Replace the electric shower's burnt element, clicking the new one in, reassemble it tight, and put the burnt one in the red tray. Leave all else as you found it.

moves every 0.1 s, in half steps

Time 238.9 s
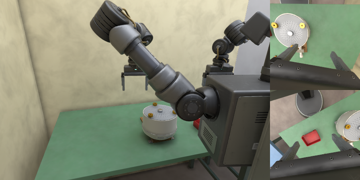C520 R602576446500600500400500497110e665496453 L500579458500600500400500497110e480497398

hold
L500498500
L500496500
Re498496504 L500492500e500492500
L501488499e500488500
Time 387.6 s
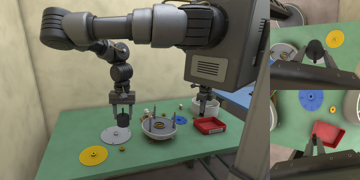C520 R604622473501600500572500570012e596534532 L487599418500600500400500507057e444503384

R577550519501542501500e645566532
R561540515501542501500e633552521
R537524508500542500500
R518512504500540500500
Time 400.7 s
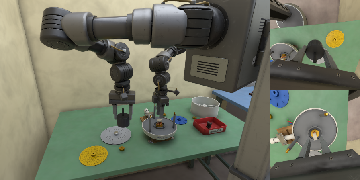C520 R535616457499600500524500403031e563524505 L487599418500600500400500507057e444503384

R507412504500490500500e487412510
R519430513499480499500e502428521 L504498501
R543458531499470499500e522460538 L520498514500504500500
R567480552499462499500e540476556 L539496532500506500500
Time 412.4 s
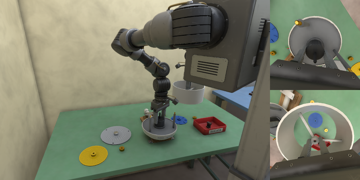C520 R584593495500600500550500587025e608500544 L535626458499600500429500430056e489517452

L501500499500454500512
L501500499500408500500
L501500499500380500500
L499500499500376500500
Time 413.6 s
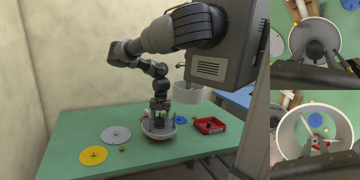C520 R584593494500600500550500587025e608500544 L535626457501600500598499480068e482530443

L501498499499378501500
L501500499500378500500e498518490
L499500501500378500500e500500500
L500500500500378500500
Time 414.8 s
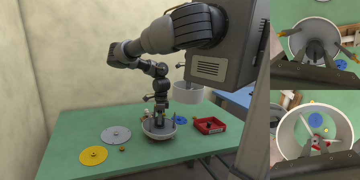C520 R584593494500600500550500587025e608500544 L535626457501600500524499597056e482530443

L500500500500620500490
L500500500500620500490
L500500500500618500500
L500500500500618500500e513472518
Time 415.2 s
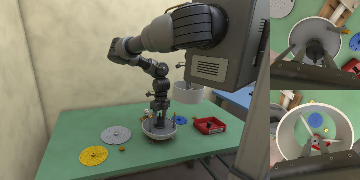C520 R584593494500600500550500587025e608500544 L535626457501600500587499550056e484526446

L500500500500620500500
L500500500500620500500
L500500500500618500500
L500500500500620500500e504496504
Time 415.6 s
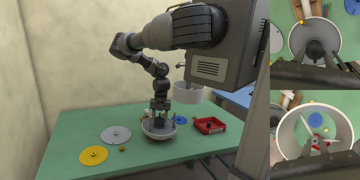C520 R584593494500600500550500587025e608500544 L535626457500600499596499471056e486521449

L500500500500618500500
L500500500500618500500e500502500
L500500500500618500500e500500500
L500500500500620500500
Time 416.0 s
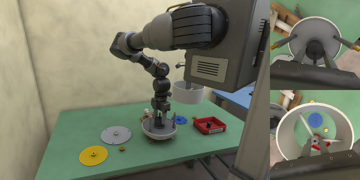C520 R584593494500600500550500587025e608500544 L535627457500600499545499411056e486521449

L500500500500620500500e500500500
L500500500500620500500
L500500500500618500500
L500500500500612500500
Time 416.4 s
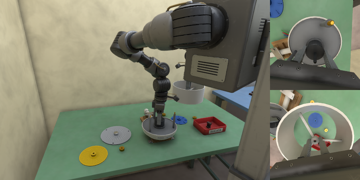C520 R584593494500600500550500587025e608500544 L535627457499600500466499406056e487520450

L500500500500576500500
hold
L500500500499514499490
L501500499500508500490
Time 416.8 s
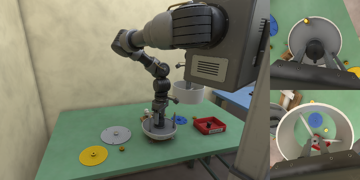C520 R584593494500600500550500587025e608500544 L535627457500600500440500420057e488518451

L501500499500508500490
hold
hold
hold
L500500500500506500517
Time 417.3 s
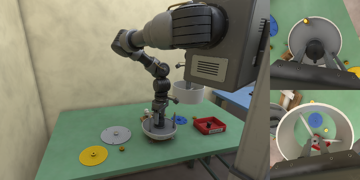C520 R584593494500600500550500587025e608500544 L535627457500600500440500420057e488518451

L500498500
hold
L501494499
L501476499
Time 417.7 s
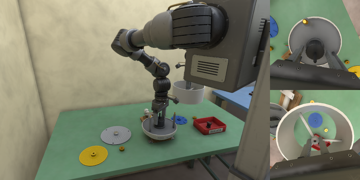C520 R584593495500600500550500587025e608500544 L536626457500600500438500422074e488518451

L500450500
L500420500
L499402499500500500468
L489410494500490500500
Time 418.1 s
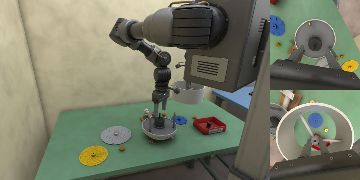C520 R584593495500600500550500587025e608500544 L535610457500600501438500422074e487506452

R497498497 L473432488500478500500
R481496485e467482488 L443462472499466499500
R460492469e437468472 L412486459497460500500
R434490453e412472459 L391502449500458500500
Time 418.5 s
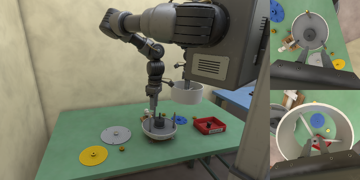C520 R579593491500600500550500587025e602497541 L523603452500600499458499409042e477497444

R417490436e399480446 L388510446500458500500
R404488426e393486435 L386510448500458500500e401518384
R404496423e397500428 L392524447500458500500e410534375
R407498426e410502429 L399540452500458500500e424554372
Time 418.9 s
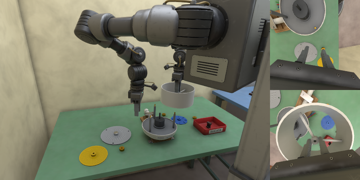C520 R561591477501600500550499587025e582495529 L501607441500600500485500401042e458501423

R406498425e417502425 L402554454499458501500e442562379
R406502428e424504423 L406566456499458501500e458560392
R410504429 L408568457501458501500e469544403
R424506440 L408570457501458501500
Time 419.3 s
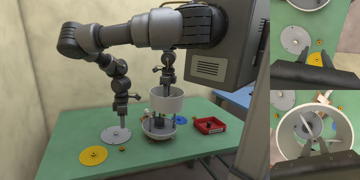C520 R542592463501600500550499587025e566496514 L482620433500600500514500401042e448512401

R441506454 L409568459501458501500
R463504472 L410570457500458500500
R480500486 L412568459500458500500
R493500496 L409568459500458500500
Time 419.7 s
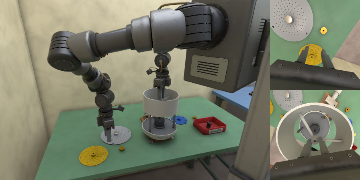C520 R535593457500600500550500587025e560497506 L464634424501600499542499409042e446519386

L412566461501458501500
L425558465501458501500
L440546472501458501500
L462528482500458500500
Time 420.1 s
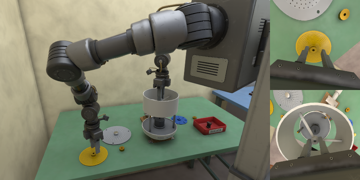C520 R535593457500600500550500587025e560497505 L450645418501600500566500425042e447526379

L480514492499460501500
L494504497499474501500
hold
hold
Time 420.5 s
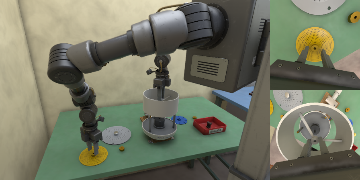C520 R535593457500600500550500587025e560497505 L448646417500600499577499436042e448528379

hold
hold
R501516499 L501510501
R503538500 L501520501
R503568500 L501522501
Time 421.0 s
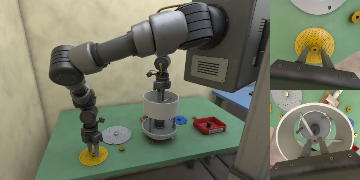C520 R535598457500600500550500587025e560500505 L448648417500600499577499436042e448529379

R500586500 L499516501
R500592500 L500510500
R500582500e510582498 L500504500500500500460
R501560501e511568500 L500502500501500501460
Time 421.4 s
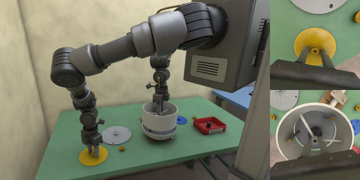C520 R535616457501600500550500587025e560515504 L448650417500600499577499436038e449531380

R503542500 L500502500501500501460
R500524500 L501500499500500500469
R501514499
R500504500
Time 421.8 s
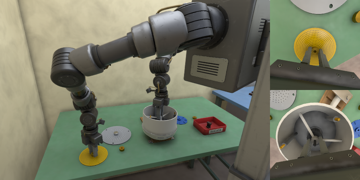C520 R536621457500600500550500587025e561521503 L448650417500600500577500436023e449531380

R501502499 L500500500
R500500500
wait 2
R500500500500500500517 L501484501500496500500
L506466503500490500500e491474492
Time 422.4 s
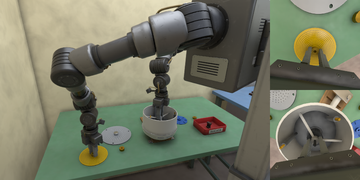C520 R535621457500600500550500587025e561521503 L448650417500600499577500437023e448531380

L523444511500478500500e489464489
R501496499 L547432521500468500500e490464493
R503476500 L568424530500460500500e492466500
R501454501 L580424536500458500500
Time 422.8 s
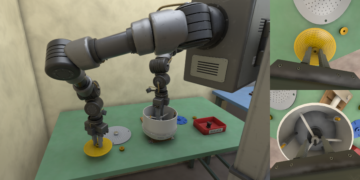C520 R535619457500600500550500587042e561520503 L456637421500600500588500453023e446524378

R501432501500498500500 L585428539499458499500
R503420503500494500500 L587428540499458499500
R517432520500482500500 L584428540500456500500
R536458541500468500500 L585428539500456500500
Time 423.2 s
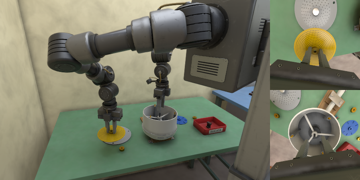C520 R536605458500600500545500589042e561510507 L473623428500600500598500480023e446520385

R559482563500460500500 L587428540499456499500e508472572
R573496580500458500500 L588428541499458499500e512468582
R580504587499458499500 L590434543499458499500e522466595
R580510587499458499500 L594444544500458500500e531458609
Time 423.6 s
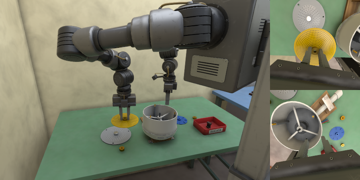C520 R549603473500600500519500598042e573506521 L490609436500600500600500509023e449514400

R577524584500458500500 L598462546500456500500e545468620
R573542577500458500500 L604480545500456500500e557482622
R566564570501458499500 L607492548499456499500e569484624
R557580562500458500500 L607498548499458499500e578486618
